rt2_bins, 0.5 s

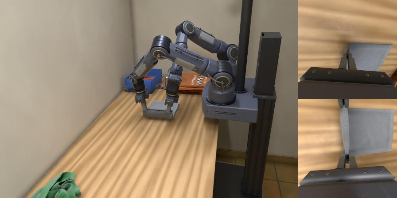R 364 139 73, 22 -17 -96, 5 -98 19, 11. L 516 144 73, -10 -19 -98, 6 -98 19, 5. Base. Camera -42 1522 809, 33 -85 -41, -94 -33 -5

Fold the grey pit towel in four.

0 131 84 158 158 131 129 242 130 84 158 158 128 128 255 128 128 128
